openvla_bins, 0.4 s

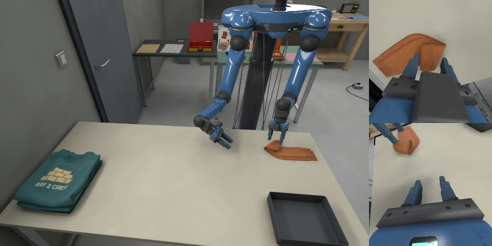R 267 124 1208, 79 61 6, -39 58 -72, 45. L 537 100 1200, -1 90 43, -71 -31 63, 57. Base. Camera 907, -3 -79 -62

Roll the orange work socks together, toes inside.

128 128 128 128 128 128 123 126 129 131 120 134 120 154 128 128 128
